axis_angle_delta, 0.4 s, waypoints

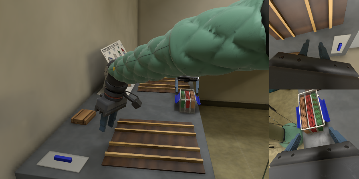R 568 -235 813, -3 71 -71, 100 4 0, 96. L 850 246 840, 26 -6 -96, 38 92 5, 32. Base. Camera 609 868 1221, 20 -91 -35, -98 -22 0

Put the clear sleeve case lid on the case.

right position: 0.0 0.1 0.0; rotation: -0.86 0.47 0.20 0.1
left position: 10.0 12.1 -2.5; rotation: -0.16 -0.18 0.97 22.0
base: 0.0 0.0 0.0
